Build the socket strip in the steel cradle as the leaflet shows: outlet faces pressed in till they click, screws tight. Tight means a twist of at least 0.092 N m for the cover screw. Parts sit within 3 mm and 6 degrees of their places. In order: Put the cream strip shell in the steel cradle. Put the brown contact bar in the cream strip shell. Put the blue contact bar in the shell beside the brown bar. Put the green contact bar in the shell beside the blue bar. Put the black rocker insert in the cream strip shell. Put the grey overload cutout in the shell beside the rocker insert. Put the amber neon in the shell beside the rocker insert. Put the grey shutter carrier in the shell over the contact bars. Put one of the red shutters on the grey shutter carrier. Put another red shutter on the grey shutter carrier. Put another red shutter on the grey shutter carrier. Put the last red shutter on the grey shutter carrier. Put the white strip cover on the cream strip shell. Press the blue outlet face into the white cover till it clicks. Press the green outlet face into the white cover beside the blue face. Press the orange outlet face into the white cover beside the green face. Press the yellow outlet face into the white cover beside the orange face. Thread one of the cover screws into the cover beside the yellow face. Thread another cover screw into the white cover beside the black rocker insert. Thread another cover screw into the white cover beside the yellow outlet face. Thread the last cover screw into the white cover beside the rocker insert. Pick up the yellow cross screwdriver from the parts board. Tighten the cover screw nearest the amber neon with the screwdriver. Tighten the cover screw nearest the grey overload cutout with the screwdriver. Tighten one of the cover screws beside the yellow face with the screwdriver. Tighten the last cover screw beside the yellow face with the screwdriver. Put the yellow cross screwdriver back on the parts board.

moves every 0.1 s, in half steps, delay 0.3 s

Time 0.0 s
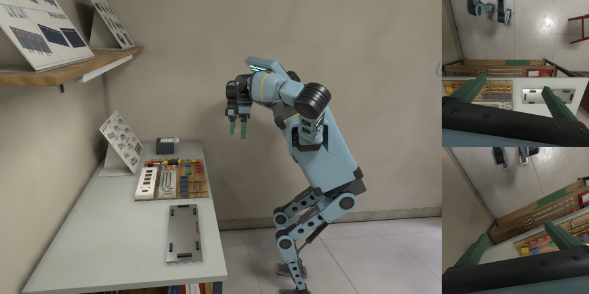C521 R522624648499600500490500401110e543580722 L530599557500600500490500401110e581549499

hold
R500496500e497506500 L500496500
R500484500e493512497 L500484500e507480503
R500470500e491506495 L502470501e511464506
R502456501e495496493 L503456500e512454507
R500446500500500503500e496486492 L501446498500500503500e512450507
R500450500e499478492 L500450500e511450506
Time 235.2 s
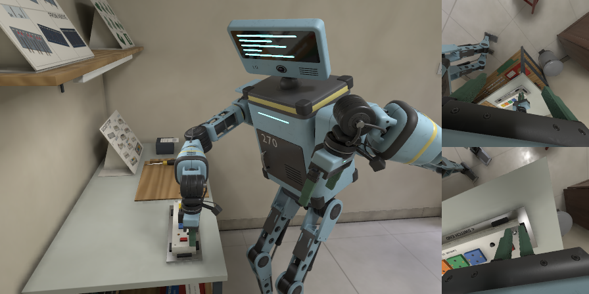C521 R482664457499600498519499402014e482597535 L563589411483597519426500433110e644563405

R500500500502398501500
R500498500500412500500
R500500500500486500500
R500500500500568500486e504512501
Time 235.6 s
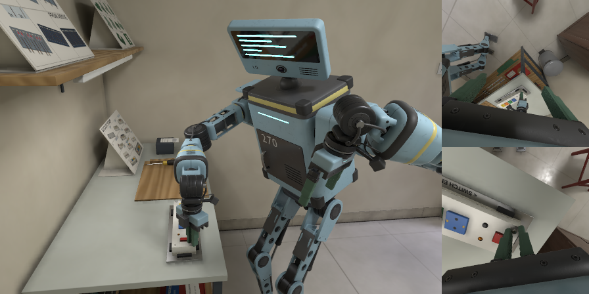C521 R482664457499600499583500445014e482595534 L563589411483597519426500433110e644563405

R500500500501604498500
R500500500500608500500
R501502498500608500500
R501502498498610499500
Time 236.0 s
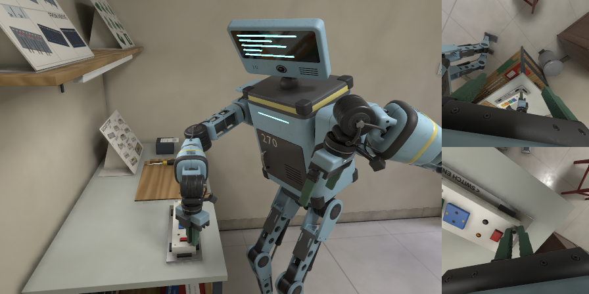C521 R482664457499600499564500423008e482597534 L563589411483597519426500433110e644563405

R501502498498610499500
R503502497500608500500
R503502497500608500500
R501502496497608500500
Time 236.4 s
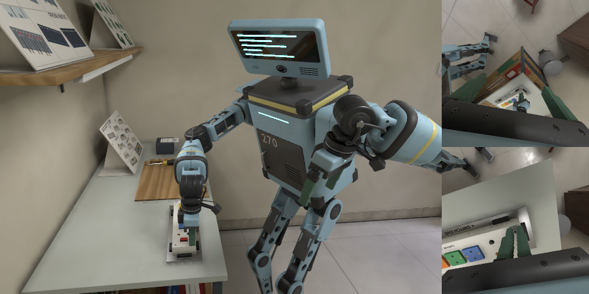C521 R482664457499600499486499401008e482598535 L563589411483597519426500433110e644563405

R501502496497608500500e506518502
R501502496498608499500
R499502494499608502500
R499502494499610502500
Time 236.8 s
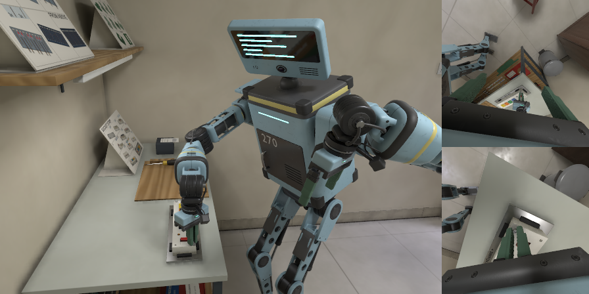C521 R482664458499600499417499444008e483601535 L563589411483597519426500433110e644563405

R499502494497610500500
R499502494497608500500
R499502494499608502500
R498502493499608502500e513520497
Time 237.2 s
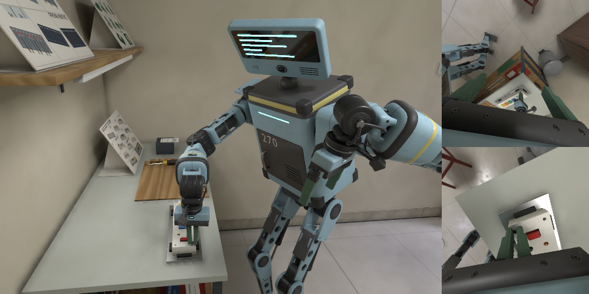C521 R482664458499600500403500524008e485604535 L563589411483597519426500433110e644563405

R497502495499608502500
R498502496499608502500
R498502496499610502500
R497502497499610502500
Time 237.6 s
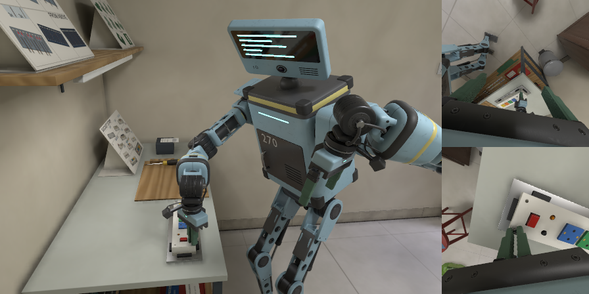C521 R482664457499600499452500588008e487607535 L563589411483597519426500433110e644563405

R497502497500608500500
R497502497500608500500
R498502499499608502500
R497502500499610502500
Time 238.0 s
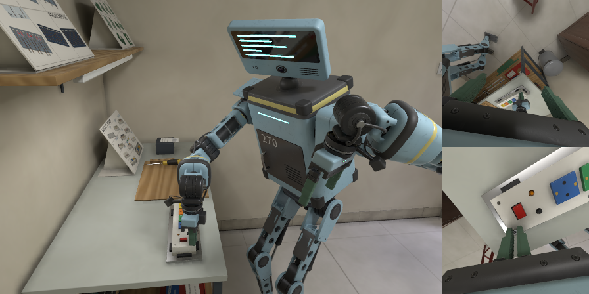C521 R482664457500600499533501594008e489610535 L563589411483597519426500433110e644563405

R497502500500610500500e521520496
R499502502500600500500
R499502502500562500500
hold
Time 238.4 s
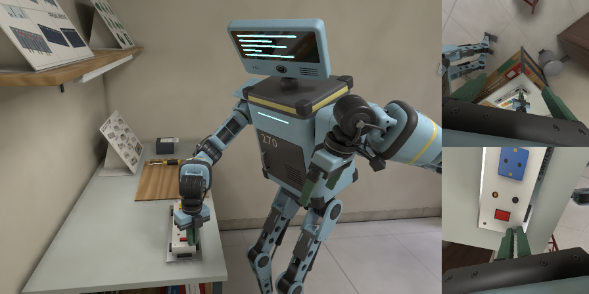C521 R482664457499600499592501538008e493614534 L563589411483597519426500433110e644563405

hold
R500502500500500500500
hold
R500502500500494500510
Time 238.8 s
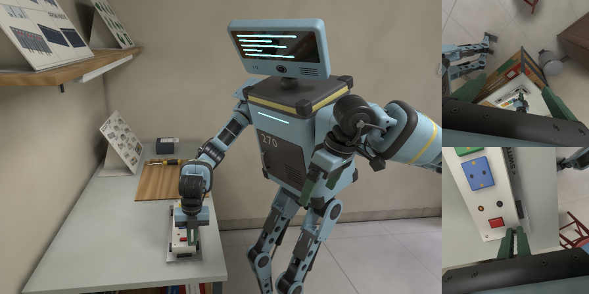C521 R482664457499600498599501512008e494615534 L563589411483597519426500433110e644563405

R500502500500456500506
R500500500500418500500
R500500500500402500500
R500500500500398500500
R500500500500398500500
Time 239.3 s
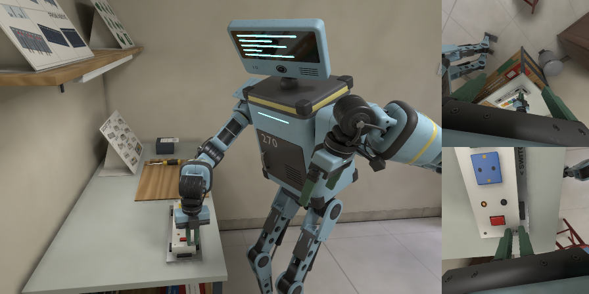C521 R482664457499600499591501543014e492614535 L563589411483597519426500433110e644563405

R498500499500398500500
R500500500500398500500
R500500500500400500500
R500500500500400500500
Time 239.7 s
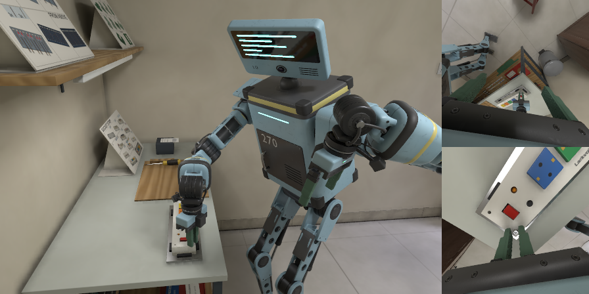C521 R482664457499600499534501594014e489610535 L563589411483597519426500433110e644563405

R500500500500398500500
R500500500500398500500
R500500500500398500500e494492501
R501500498498398499500
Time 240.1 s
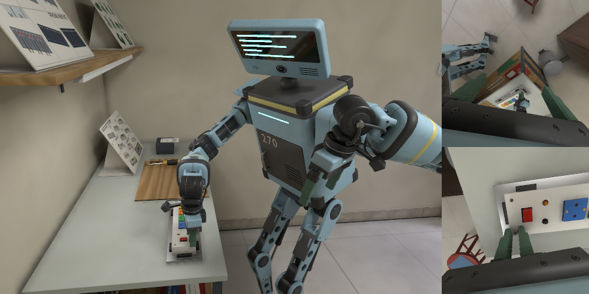C521 R482664457499600499458500591014e487607535 L563589411483597519426500433110e644563405

R501498498500398500500
R500498500500400500500
R500500500500400500500
R500500500500398500500
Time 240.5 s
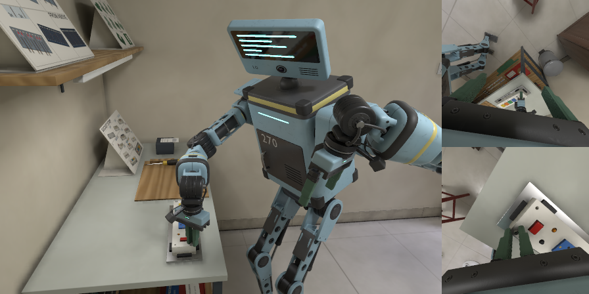C521 R482664457499600499406499535014e485604535 L563589411483597519426500433110e644563405

R498500499500398500500
R500500500500398500500
R500500500500398500500
R500500500500400500500
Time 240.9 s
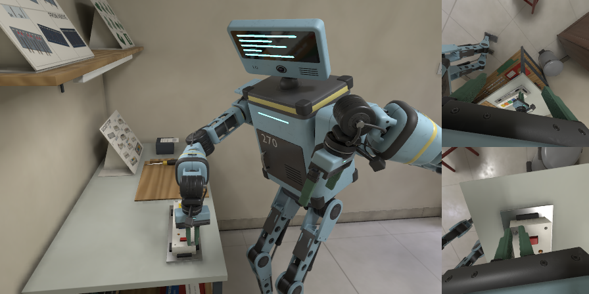C521 R482664457499600499409498459014e484601535 L563589411483597519426500433110e644563405

R500500500500400500500
R500500500500398500500
R500500500500398500500
R500500500500398500500e501498498
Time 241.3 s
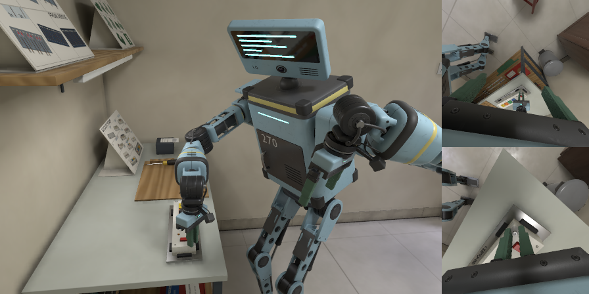C521 R482664457499600499464498407014e482599535 L563589411483597519426500433110e644563405

R500500500500398500500
R500500500500400500500
R500500500500400500500
R500498500500398500500
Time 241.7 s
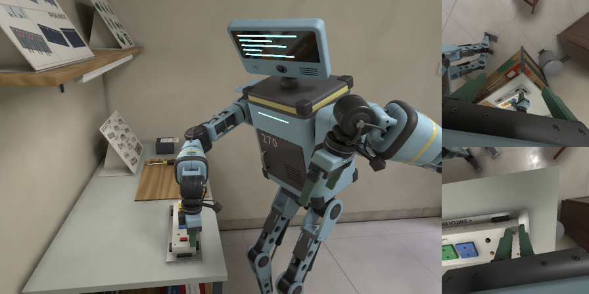C521 R482664457499600498540499408014e482597534 L563589411483597519426500433110e644563405

R500500500502412501500
R500500500502488501500
R500500500500568500486
R500502500500604500500
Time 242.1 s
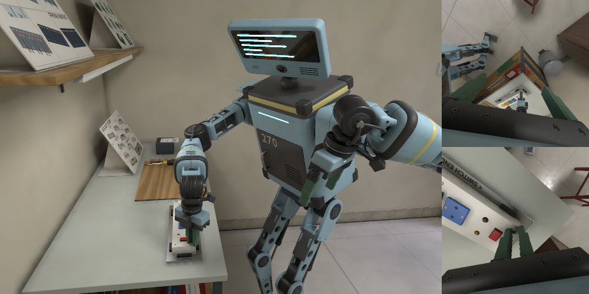C521 R482664457499600499591500459014e482595534 L563589411483597519426500433110e644563405

R500502500500610500500
R501502498498608499500
R501502498498608499500
R503502497498608499500e504518501
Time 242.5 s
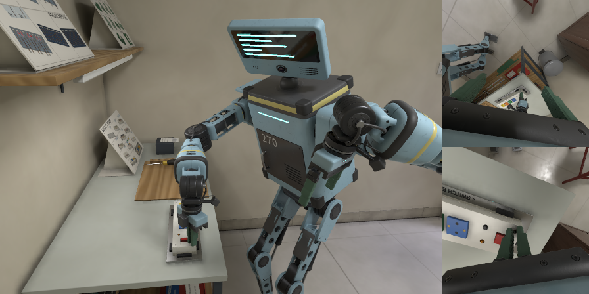C521 R482664457499600499547500412008e482596534 L563589411483597519426500433110e644563405

R503502497500608500500
R503502497498610499500
R503502497498610499500
R501502496498608499500
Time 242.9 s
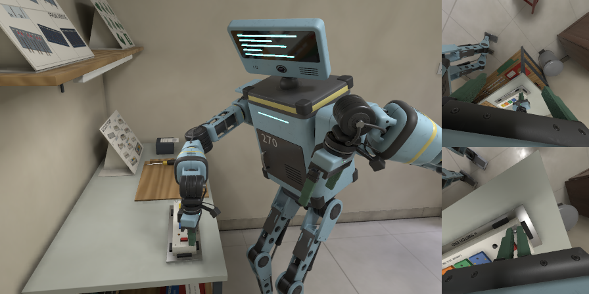C521 R482664457499600500466499406008e483599535 L563589411483597519426500433110e644563405

R502502494499608502500
R501502493499608502500
R499502494497608500500
R499502494497610500500e509520502
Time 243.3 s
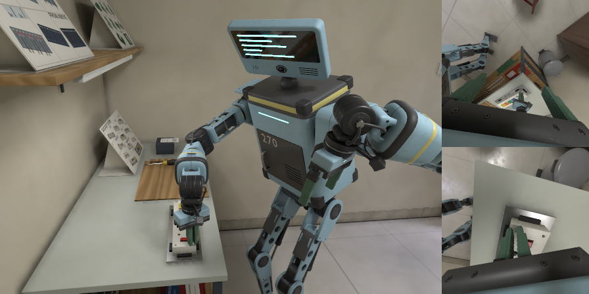C521 R482664458499600500407499462008e484601535 L563589411483597519426500433110e644563405

R498502493497610500500
R498502493499608502500
R498502493499608502500
R499502494499608502500
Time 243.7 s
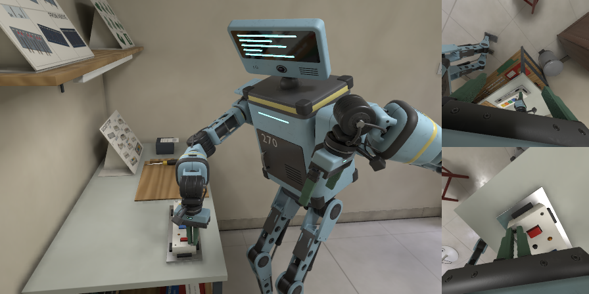C521 R482664458500600500410500543008e485605535 L563589411483597519426500433110e644563405

R498502496499610502500
R498502496499610502500
R497502497500608500500
R497502497500608500500e517520498
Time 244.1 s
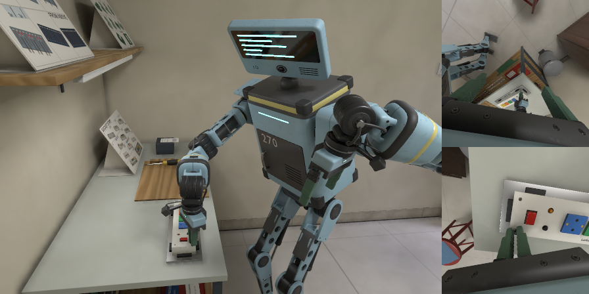C521 R482664457499600499471501596008e487608535 L563589411483597519426500433110e644563405

R497502497500610500500
R496504499500610500500
R497504500500610500500
R497504500500610500500
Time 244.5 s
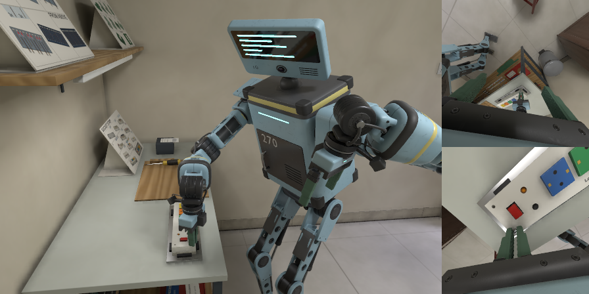C521 R482664457499600499552501586008e490611535 L563589411483597519426500433110e644563405

R499504502500602500500
R499504502500562500500
R499504502500522500500
hold
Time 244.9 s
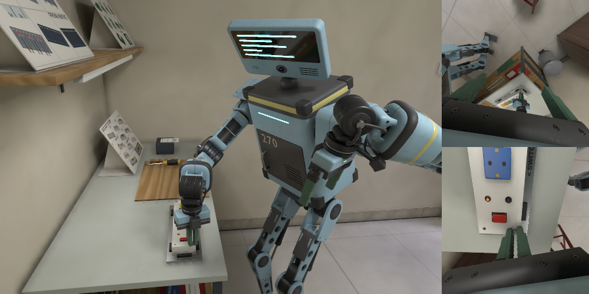C521 R482664457499600499598501521008e493614534 L563589411483597519426500433110e644563405

hold
R499504502500500500510
R499504502500500500506
hold
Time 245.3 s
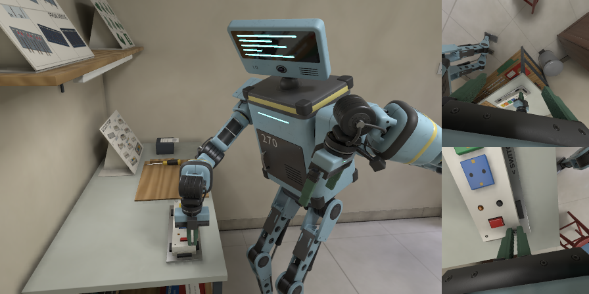C521 R482664457499600499599501511008e493615534 L563589411483597519426500433110e644563405

hold
R500500500500498500500
R500484503
R497468510500492500500
R483474543500472500500
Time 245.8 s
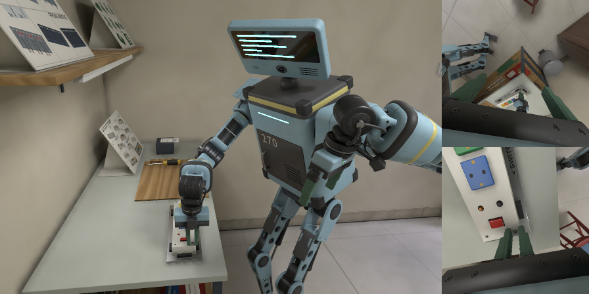C521 R482664457499600499599501511014e493615534 L563589411483597519426500433110e644563405

R471492577500450500500
R466502596500440500500
R467502602500436500500
R467500602503434500500
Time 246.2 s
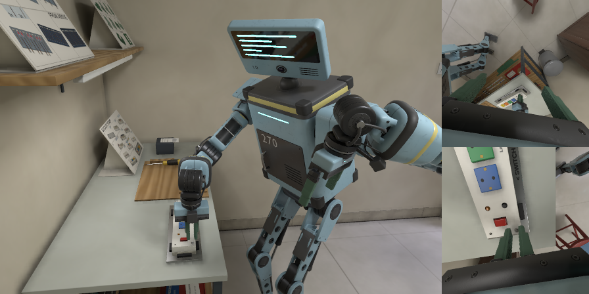C521 R480659463499600498597501526014e487617543 L563589410483597519426500433110e644563405

R467502602503434500500e449486602
R466502603501436498500
R466502603501436498500
R467502602501434498500
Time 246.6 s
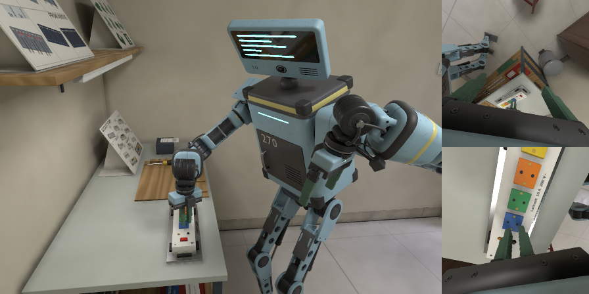C521 R472660485499600499573502568014e476618566 L563589411483597519426500433110e644563405

R465500600500434500500
R467500602500436500500
R467502602501436498500
R465502600501436498500
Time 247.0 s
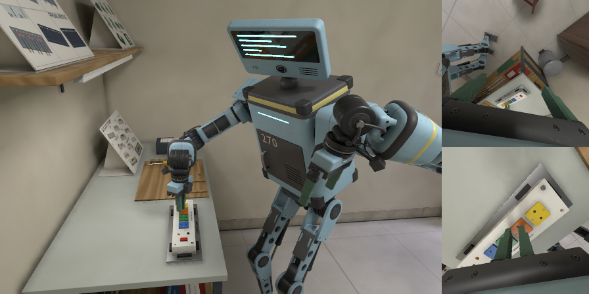C521 R465660508499600499532502595014e470614589 L563589411483597519426500433110e644563405

R465502600500436500500
R467500602502436501500
R467500602502436501500
R465500600500436500500
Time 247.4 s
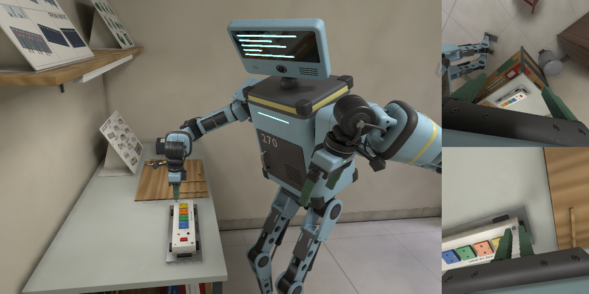C521 R457661531500600499483501599014e470607611 L563589411483597519426500433110e644563405

R465500600501434498500
R465502600501434498500
R465502600500436500500
R465500600500436500500
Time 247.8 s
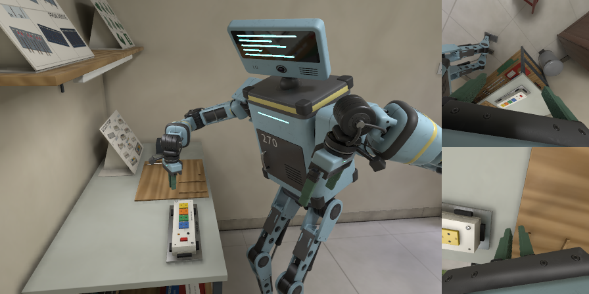C521 R449661553499600499438500579014e474597630 L563589411483597519426500433110e644563405

R467500602500434500500
R467502602500434500500
R467500599500436500500
R467500599500436500500
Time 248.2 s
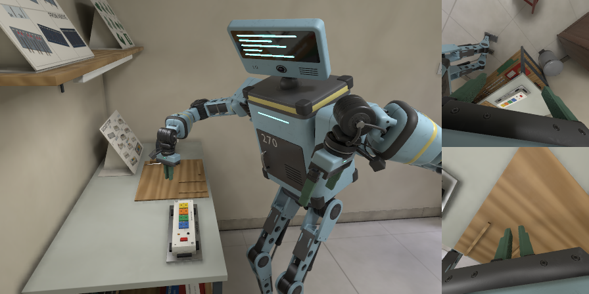C521 R441661576499600499408500539014e481587643 L563589411483597519426500433110e644563405

R465500600502434501500
R465502600502434501500
R465502600500436500500
R467500602500436500500
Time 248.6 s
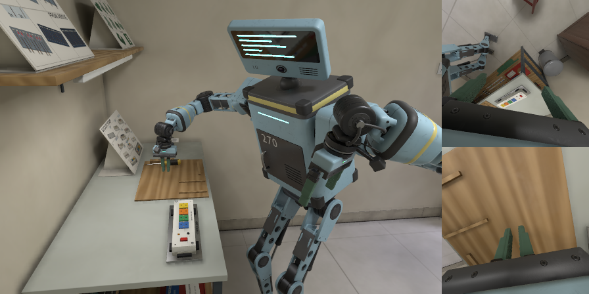C521 R434661598499600499400499491014e488580651 L563589411483597519426500433110e644563405

R468500600500434500500
R465500600500434500500
R467502599500436500500
R468502595500438500500
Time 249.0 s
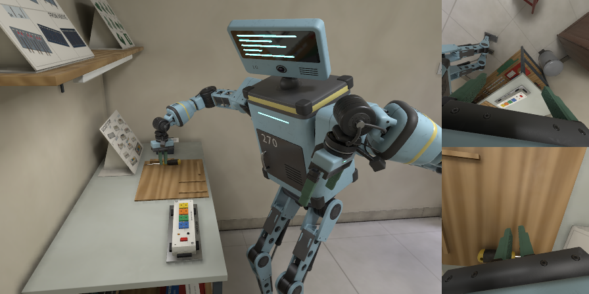C521 R426662621499600499417499445014e491576654 L563589411483597519426500433110e644563405

R469502586502442501500
R479500565502456501500
R486500543500470500500
R492500522500484500500
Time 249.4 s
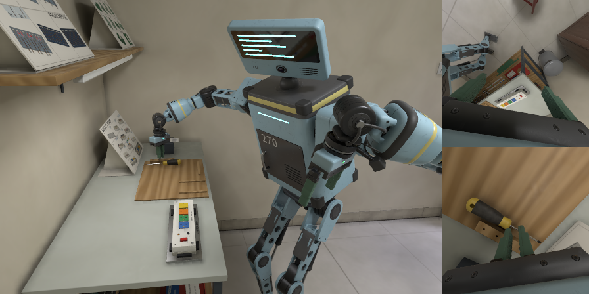C521 R419662643500600499451498413014e490578653 L563589411483597519426500433110e644563405

hold
hold
hold
R497518497
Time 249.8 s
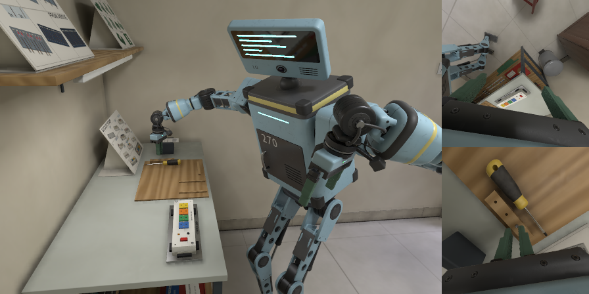C521 R416662651500600498469498405014e489579652 L563589411483597519426500433110e644563405

R495536496
R498540496
R498532499502500501500
R500518500
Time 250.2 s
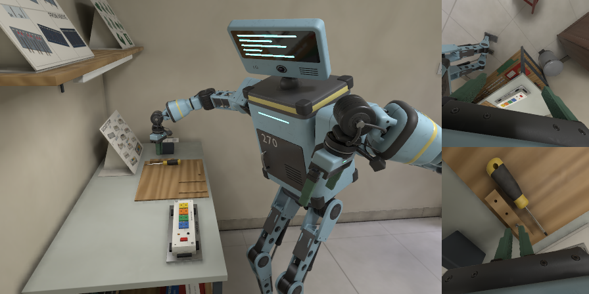C521 R416665651499600499469499405014e488582650 L563589411483597519426500433110e644563405

R500506500
hold
R500500500500500500486
hold
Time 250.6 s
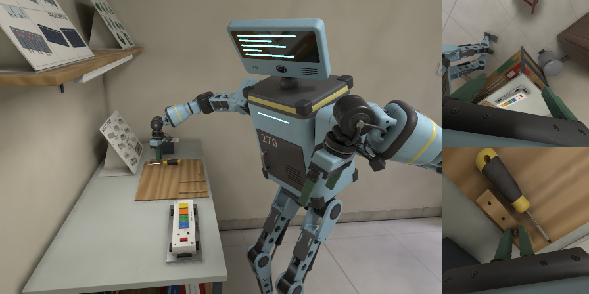C521 R416671650499600499469499405014e487584649 L563589411483597519426500433110e644563405

hold
hold
hold
hold
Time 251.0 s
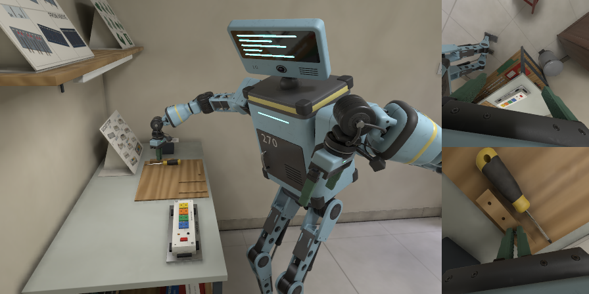C521 R416671650499600499469499405008e487584649 L563589411483597519426500433110e644563405

R500492500
R500484500
R500480500
R500478500
R500470500
R502458494500498500500
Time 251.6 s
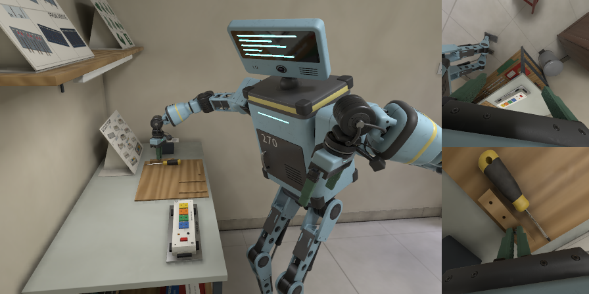C521 R416668650499600499469499405008e487582650 L563589411483597519426500433110e644563405

R511456473500490500500
R524462448500478500500
R533478427500470500500
R538494418498466499500
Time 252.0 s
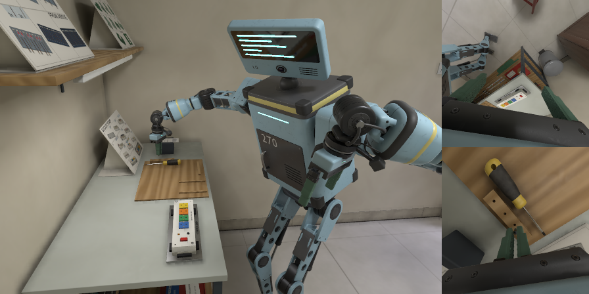C521 R417660648499600499472499404008e490577653 L563589411483597519426500433110e644563405

R539502413498464499500
R539502413500464500500
R540502412500464500500
R539504413500464500500
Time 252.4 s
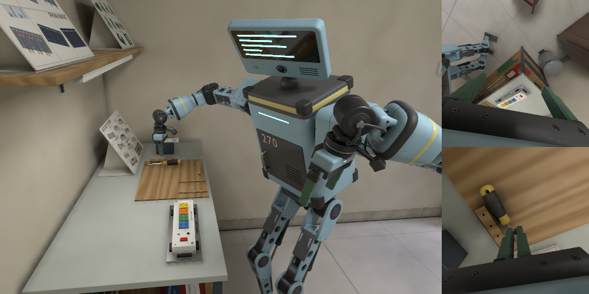C521 R425657630499600499497499400008e493572655 L563589411483597519426500433110e644563405

R539504413500464500500
R539502413501464498500
R539502413501466498500
R539502413498466499500
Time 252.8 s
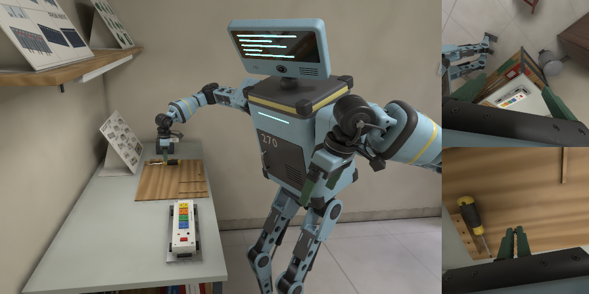C521 R433657611498600499525500403008e492574655 L563589411483597519426500433110e644563405

R539502413498464499500e478524480
R539502413500464500500
R539502413500464500500
R539504413500464500500
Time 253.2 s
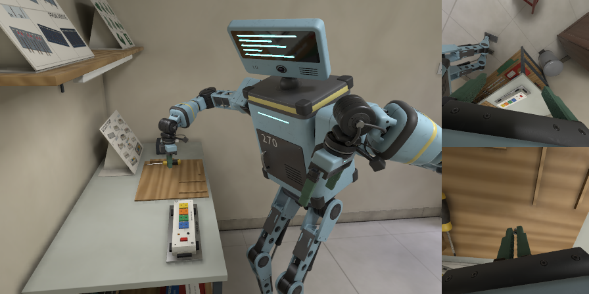C521 R442658591499600499550499413008e488579651 L563589411483597519426500433110e644563405

R537502412500464500500
R540502412500464500500
R541502415500464500500
R539502413500464500500
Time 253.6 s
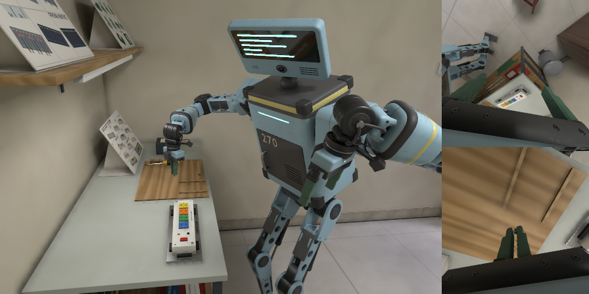C521 R451658572499600499572500431008e481588643 L563589411483597519426500433110e644563405

R539502413500466500500
R539502413500466500500
R539502413500464500500e470530422
R539504413500464500500
